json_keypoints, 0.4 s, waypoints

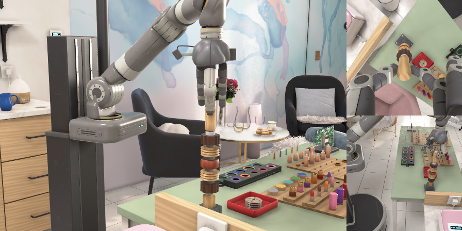R 625 -291 343, 0 0 -100, -34 94 0, 22, tips 0 -24 175, 30 102 174, 0 21 177, -30 95 176. Base. Camera 1032 -1301 501, -45 88 -17, 89 46 0
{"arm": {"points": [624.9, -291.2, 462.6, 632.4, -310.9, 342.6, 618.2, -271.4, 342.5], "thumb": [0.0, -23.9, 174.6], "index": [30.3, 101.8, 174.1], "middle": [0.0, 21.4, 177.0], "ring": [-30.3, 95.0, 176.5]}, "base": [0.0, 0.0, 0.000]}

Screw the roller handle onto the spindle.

{"arm": {"points": [624.3, -292.2, 463.5, 633.9, -316.6, 343.4, 614.8, -267.0, 343.6], "thumb": [0.0, -30.6, 174.9], "index": [30.3, 105.7, 172.2], "middle": [0.0, 28.6, 177.4], "ring": [-30.3, 99.0, 174.5]}, "base": [0.2, 0.0, 0.000]}
